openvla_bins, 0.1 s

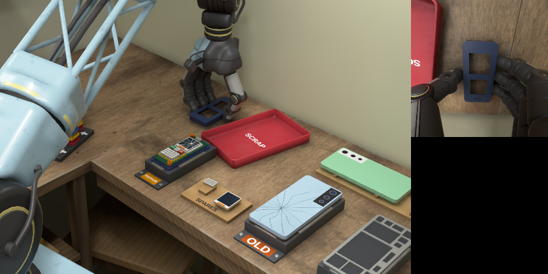R 23 -71 1577, -3 84 54, -73 -38 57, 55, tips 0 -41 176, 30 37 178, 0 37 178, -30 37 178. Camera 806, 2 -85 -53

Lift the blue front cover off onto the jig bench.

128 128 128 128 128 128 107 128 127 128 128 128 128 128 129 128 128 129 128
